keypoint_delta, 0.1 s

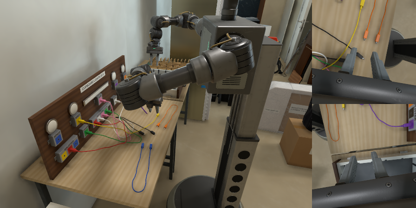R -14 470 1434, -5 96 -27, -98 -1 18, 32. L -13 601 1005, 12 92 37, 95 0 -31, 32. Base. Camera 1572, 0 49 87, 100 0 0

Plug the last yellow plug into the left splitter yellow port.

R500501500499499500499499501 L502521540501499501502498503 B500500500
